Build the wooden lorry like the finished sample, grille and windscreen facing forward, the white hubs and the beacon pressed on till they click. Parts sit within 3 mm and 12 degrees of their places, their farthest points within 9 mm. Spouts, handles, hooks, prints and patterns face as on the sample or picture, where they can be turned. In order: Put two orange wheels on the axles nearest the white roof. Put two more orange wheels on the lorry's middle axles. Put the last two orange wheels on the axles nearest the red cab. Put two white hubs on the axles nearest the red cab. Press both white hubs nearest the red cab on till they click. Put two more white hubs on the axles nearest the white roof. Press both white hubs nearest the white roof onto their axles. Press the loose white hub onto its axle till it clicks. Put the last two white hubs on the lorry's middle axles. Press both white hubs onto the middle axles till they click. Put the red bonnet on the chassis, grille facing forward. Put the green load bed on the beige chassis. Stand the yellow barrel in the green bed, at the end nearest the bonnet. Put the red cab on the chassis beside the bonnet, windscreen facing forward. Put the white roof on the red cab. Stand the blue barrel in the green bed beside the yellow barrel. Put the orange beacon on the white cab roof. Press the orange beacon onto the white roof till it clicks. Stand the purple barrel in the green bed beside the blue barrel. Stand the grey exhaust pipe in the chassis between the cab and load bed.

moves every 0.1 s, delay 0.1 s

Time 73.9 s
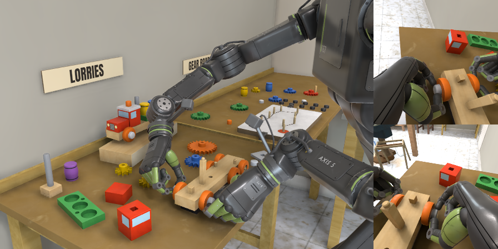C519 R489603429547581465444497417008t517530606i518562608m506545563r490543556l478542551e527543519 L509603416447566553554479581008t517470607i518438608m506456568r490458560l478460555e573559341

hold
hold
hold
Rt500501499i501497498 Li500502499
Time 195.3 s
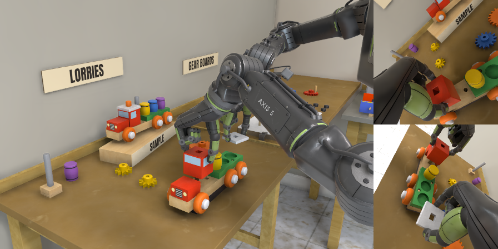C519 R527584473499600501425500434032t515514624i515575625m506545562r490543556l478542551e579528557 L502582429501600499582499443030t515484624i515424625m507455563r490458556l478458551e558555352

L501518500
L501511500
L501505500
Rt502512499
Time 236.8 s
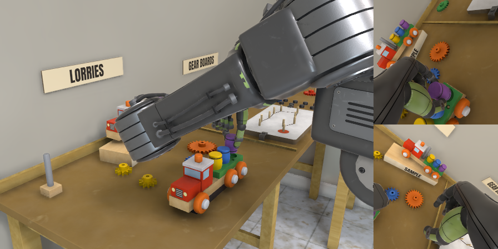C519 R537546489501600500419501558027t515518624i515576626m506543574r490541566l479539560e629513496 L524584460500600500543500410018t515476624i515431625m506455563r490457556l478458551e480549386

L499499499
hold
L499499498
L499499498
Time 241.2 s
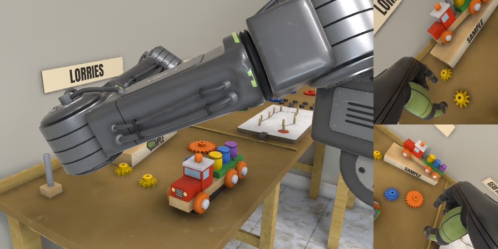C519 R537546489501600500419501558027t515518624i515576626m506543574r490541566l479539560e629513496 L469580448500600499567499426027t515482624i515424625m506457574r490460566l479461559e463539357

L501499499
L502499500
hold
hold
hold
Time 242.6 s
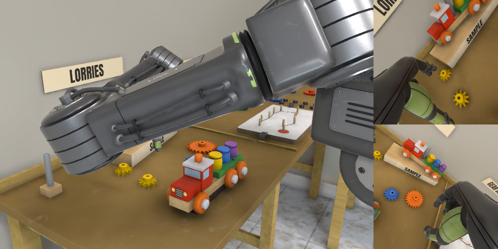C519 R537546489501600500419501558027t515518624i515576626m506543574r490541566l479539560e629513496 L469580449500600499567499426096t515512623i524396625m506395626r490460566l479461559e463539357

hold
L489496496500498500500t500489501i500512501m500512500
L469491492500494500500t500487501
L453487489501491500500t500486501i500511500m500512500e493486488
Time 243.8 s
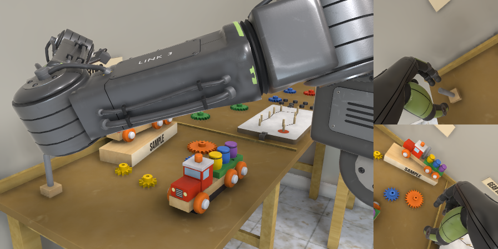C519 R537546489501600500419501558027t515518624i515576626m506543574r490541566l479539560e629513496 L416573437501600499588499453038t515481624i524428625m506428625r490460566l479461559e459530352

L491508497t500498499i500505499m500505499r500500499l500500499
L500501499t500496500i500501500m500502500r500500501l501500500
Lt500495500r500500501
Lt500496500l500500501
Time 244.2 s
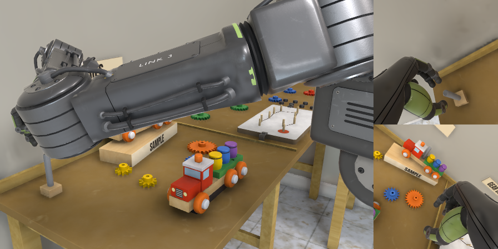C519 R537546489501600500419501558027t515518624i515576626m506543574r490541566l479539560e629513496 L413576437500600499589499455032t515478624i524431625m506431625r490460566l479461559e459531352

L501506500i500502500m500501500r500500499
L502519501t500501500i500499500m501500500r500500499
L503524501t500496500i500502500m500502500l500500499
L502519500t499499500i500499500m500499500l501500500
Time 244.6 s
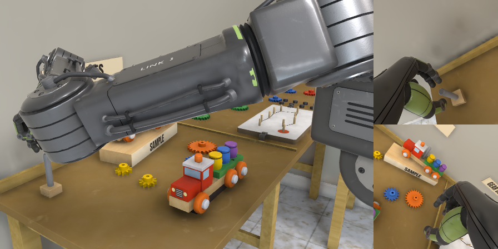C519 R537546489501600500419501558027t515518624i515576626m506543574r490541566l479539560e629513496 L414583437500600499589499455030t516476624i524431625m506432625r490460566l478461560e460534353

L501510499
L501504499
hold
hold
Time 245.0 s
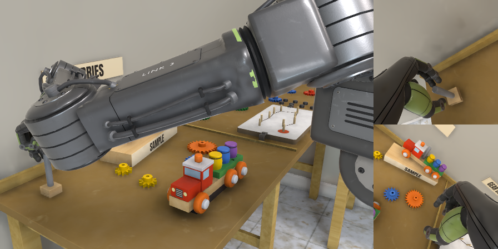C519 R537546489501600500419501558027t515518624i515576626m506543574r490541566l479539560e629513496 L414586437500600499589499455030t515476624i524430625m506431625r490460566l479461560e461535353

Lt500496500i500505500m500505500
hold
L501498499t500496500i500505500m500505500
Lt500496500i500505500m500505500
Li500505500m500505500
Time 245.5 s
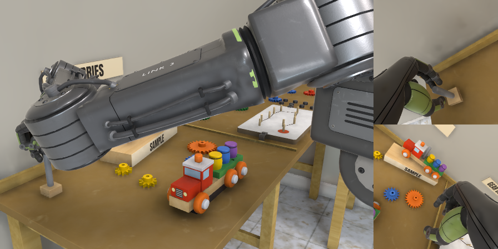C519 R537546489501600500419501558027t515518624i515576626m506543574r490541566l479539560e629513496 L414586437500600499589499455019t515471624i524437625m506437625r490460566l479461560e461535353

Lt500497500i500505500m500505500
Lt500497500i500505500m500505500
Lt500496500i500505500m500505500
Lt500496500i500505500m500505500
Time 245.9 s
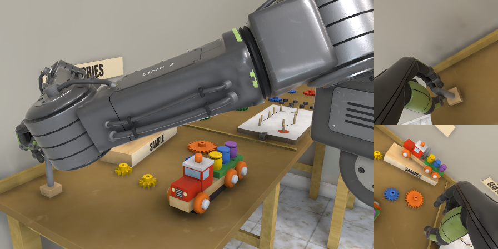C519 R537546489501600500419501558027t515518624i515576626m506543574r490541566l479539560e629513496 L414586437500600499589499455010t515468624i524443626m506443626r490460566l479461560e461535353

Lt500501500i500506500m500501500
Lt500496499i499502499m500502499
Lt501491497i499502498m500504497r500500498l500500498
L501498500t501488496i499502498r500500497l500500497
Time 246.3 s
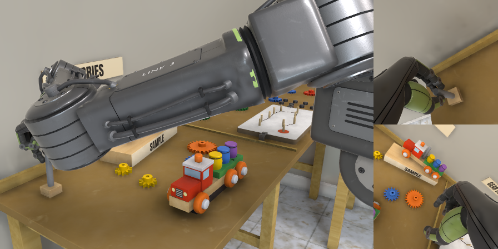C519 R537546489501600500419501558027t515518624i515576626m506543574r490541566l479539560e629513496 L414586437500600499589499455008t515468624i524445625m506444625r490460565l479461559e461535353

L501490500t501491498i499502499r500500497
L502481500t501493498i499503499r500500497l501499497
L508471499500501501500r500500497e495487497
L517465498500503500500l501499498
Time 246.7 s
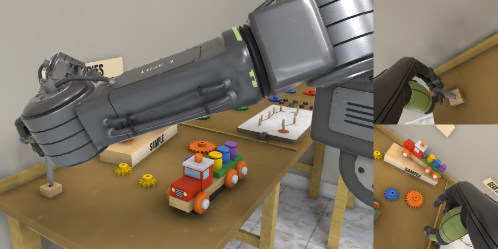C519 R537546489501600500419501558027t515518624i515576626m506543574r490541566l479539560e629513496 L415579437500600499589500454007t515466624i524444625m507444625r490460561l479460555e459532352

L533467498500505500500t500492498i499504498r500500497l500500498
L547473499500506500500m499505498l500500498
L554478499500506499500t500491497i499505498r500499497l500500498
L556481499500506499500t501490497m500506498l500499498
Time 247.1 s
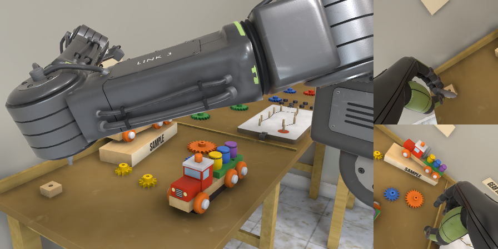C519 R537546489501600500419501558027t515518624i515576626m506543574r490541566l479539560e629513496 L433566437500600500585500447007t515466624i524444625m506444625r490460558l479460553e458529347

L557484499499507499500
L557486499499507500500r500499499
L557486499500507500500l500499499e500498509
L557487499500507499500
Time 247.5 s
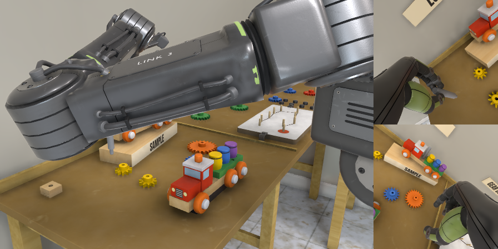C519 R537546489501600500419501558027t515518624i515576626m506543574r490541566l479539560e629513496 L457560437499600500579501439007t515466624i524444625m507444626r490459557l478459551e458529349

L557488498499507499500m499506497r499499499
L558489499500507499500
L558491499500507499500
L558492499499507499500e504496532
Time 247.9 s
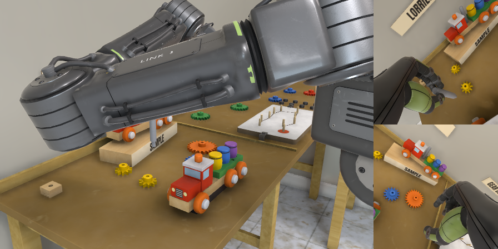C519 R537546489501600500419501558027t515518624i515576626m506543574r490541566l479539560e629513496 L482556436500600500572500431006t515466624i524445625m506444625r490458556l478458551e460530358

L558495499499507500500e502480535
L556499499500507500500e502471535
L543511498500505499500e502477525
L527522498500503499500e503493514
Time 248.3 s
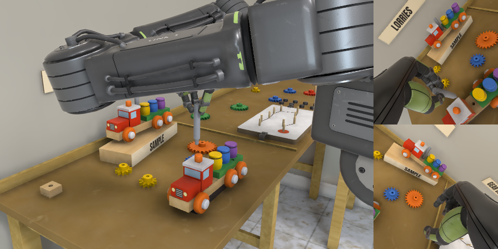C519 R537546489501600499419501558027t515518624i515576626m506543574r490541566l479539560e629513496 L505557436500600500566500425006t515466624i524445625m506444625r490458556l478458551e461521372

L512516498e503503506
L503505499
hold
L500499499500501500500
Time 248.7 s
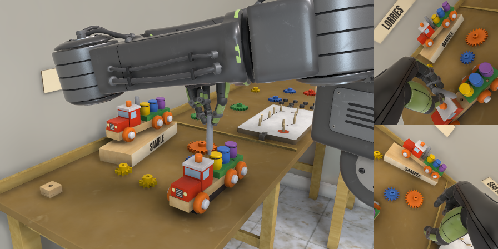C519 R537546489501600500419501558027t515518624i515576626m506543574r490541566l479539560e629513496 L508561436500600500565499424006t515466624i524445625m506444625r490458556l478458551e462522374

hold
hold
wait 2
L499499499
hold
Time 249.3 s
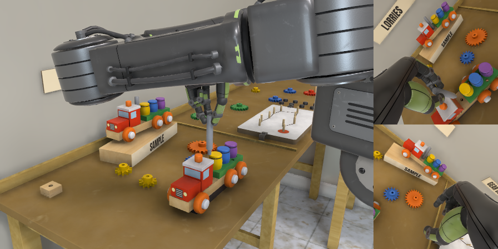C519 R537546489501600500419501558027t515518624i515576626m506543574r490541566l479539560e629513496 L508561436500600499564499423006t515466624i524445625m506444625r490458556l478458551e461522374

hold
hold
L500504500498500501500
L500509501497500502500
L500516501498500501500t499490497i499504499r500499500
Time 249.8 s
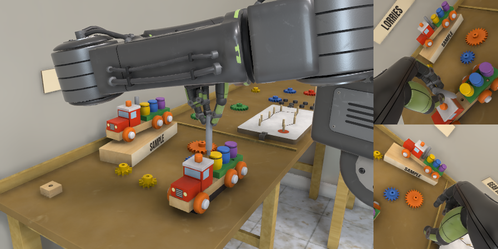C519 R537546489501600500419501558027t515518624i515576626m506543574r490541566l479539560e629513496 L508563436499600498564499423006t515466624i524445625m506444625r490458556l478458551e462523375

L500519500
L500513499
hold
hold
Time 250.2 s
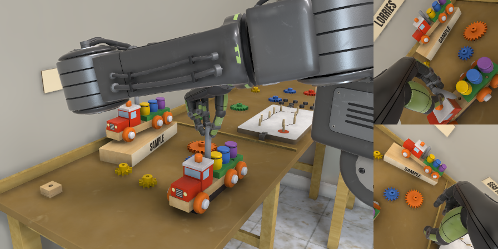C519 R537546489501600499419501558027t515518624i515576626m506543574r490541566l479539560e629513496 L508569437499600496564498423006t514466624i524445625m506444625r490457556l478458551e463526374

hold
L501505498501500499500
L501512497
L501513497501500499500
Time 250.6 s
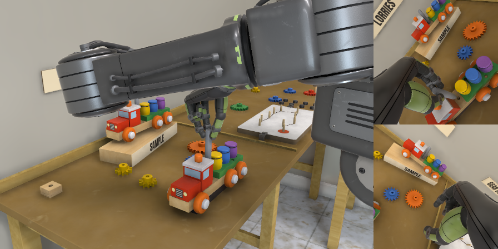C519 R537546489501600499419501558027t515518624i515576626m506543574r490541566l479539560e629513496 L508572436500600497564498423006t514466624i524445625m506444625r490457556l478458551e463528373

L500511498
L499507499
L499504500
L499502499
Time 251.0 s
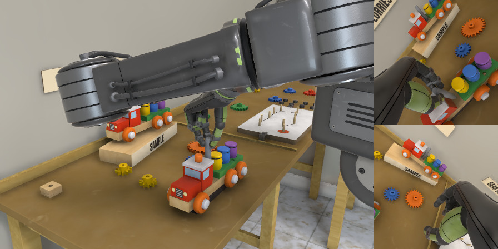C519 R537546489501600500419501558027t515518624i515576626m506543574r490541566l479539560e629513496 L508575436500600498564498423006t514466624i524445625m506444625r490457556l478458551e463530372

L499502499
L499502499
L499502499
L499502499
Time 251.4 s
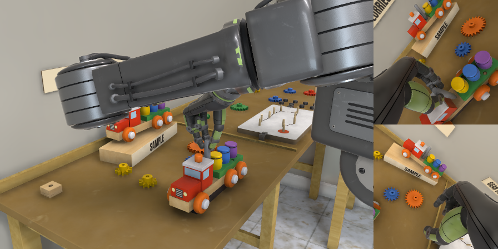C519 R537546489501600500419501558027t515518624i515576626m506543574r490541566l479539560e629513496 L507577436500600498564498423006t514466624i524445625m506444625r490457556l478458551e463530371

hold
hold
hold
L501502499t501490497
L502504499501500501500
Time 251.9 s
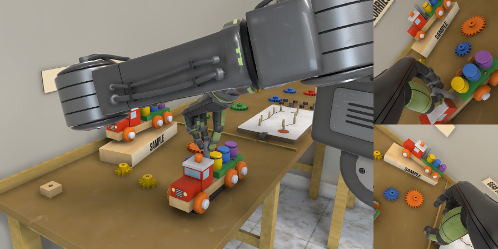C519 R537546489501600500419501558027t515518624i515576626m506543574r490541566l479539560e629513496 L507577436500600498564498423006t514466624i524445625m506444625r490457556l478458551e463530371

hold
hold
hold
L500503499
L500506499
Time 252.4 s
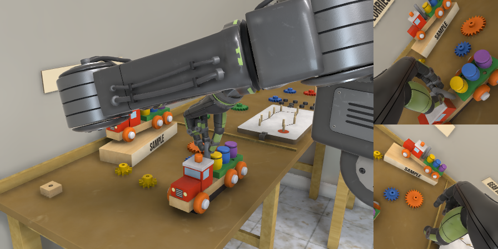C519 R537546489501600500419501558027t515518624i515576626m506543574r490541566l479539560e629513496 L507578436499600498564499423006t515466624i524445625m506444625r490457556l478458551e463531371

L501508498
L501509498e501501500
hold
hold
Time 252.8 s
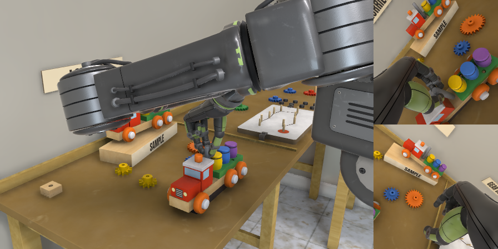C519 R537546489501600500419501558027t515518624i515576626m506543574r490541566l479539560e629513496 L507581436499600498564499423006t515466624i524445625m506444625r490457556l478458551e463532371

L500500499
L500499499
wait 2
Lt500495499i500502500m500503499
Lt500501500i500501500m500501500
Lt500502500i500498500m500498500
Lt500504500i500495500m500496500
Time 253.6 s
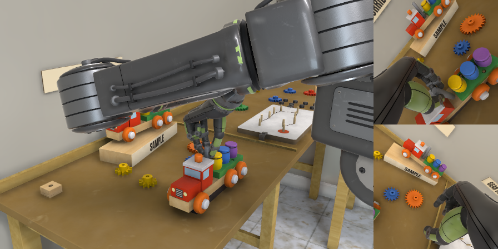C519 R537546489501600500419501558027t515518624i515576626m506543574r490541566l479539560e629513496 L507581436500600498564499423009t515468624i524444625m506443625r490457556l478458551e463532371

Lt500506500i501490500m500490500r500501502l500501501
Li500491500m500491500r500503503l501503503
Lt500502500m500495500r500502506l500501504
Li499498500r500501504l500501503
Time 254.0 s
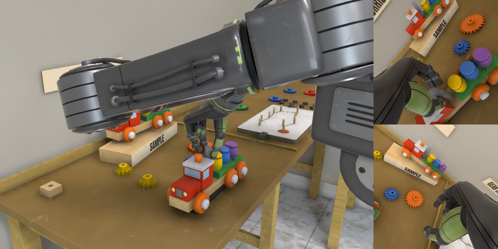C519 R537546489501600500419501558027t515518624i515576626m506543574r490541566l479539560e629513496 L507581436500600498564499423024t515473624i524434625m506434625r490460559l478460554e463532371

L501495499t500499500l500499504
L501489499r500500502l501501504
L500480500r500500502l501501504
L498472502r500500502
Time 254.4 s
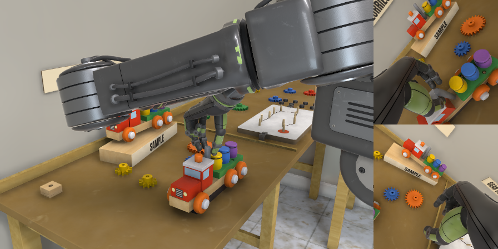C519 R537546489501600500419501558027t515518624i515576626m506543574r490541566l479539560e629513496 L507576437500600498564499423023t515472624i523434625m506434625r490460563l479461558e463530371

L492467508r500500502
L485464516r500500502
L481466522e497476506
L480471523r500500501
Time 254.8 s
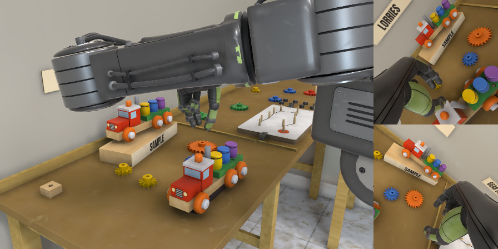C519 R537546489501600500419501558027t515518624i515576626m506543574r490541566l479539560e629513496 L502562443499600498564499423023t515472624i523434625m506434625r490460565l479461560e461521374

L485480517
L493491507
L499497500
hold
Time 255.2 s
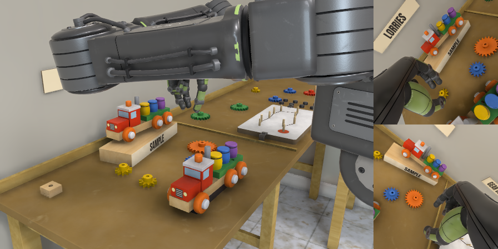C519 R537546489501600499419501558027t515518624i515576626m506543574r490541566l479539560e629513496 L498557448500600498564499423023t515472624i523434625m506434625r490460566l479461560e461518375

hold
hold
hold
hold
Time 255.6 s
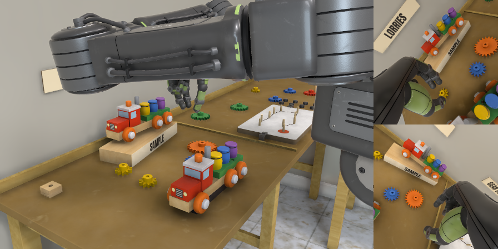C519 R537546489501600500419501558027t515518624i515576626m506543574r490541566l479539560e629513496 L498557448499600498564499423023t515472624i523434625m506434625r490460566l479461560e461518374

hold
hold
hold
hold
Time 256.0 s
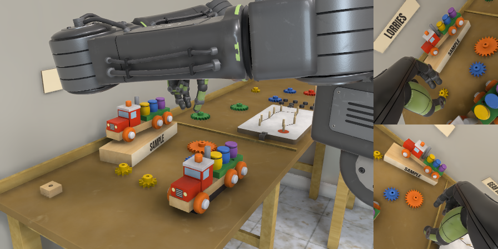C519 R537546489501600500419501558027t515518624i515576626m506543574r490541566l479539560e629513496 L498557448499600498564499423023t515472624i523434625m506434625r490460566l479461560e461518374

done
